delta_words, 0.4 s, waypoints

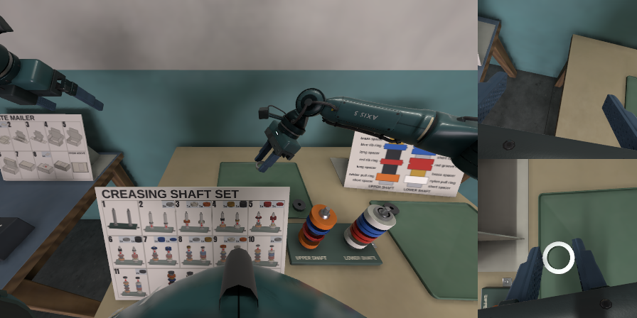R 67 334 360, -50 86 -8, -17 -1 98, 35. L -409 163 388, 0 79 62, 100 0 0, 110. Base. Head 0 41. Camera 1361, 0 66 75, 100 0 0

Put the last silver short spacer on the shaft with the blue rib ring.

R right 107 up 40 near 120 tipnear 2 ccw 15 tipleft 4 close 10 L tipaway 0
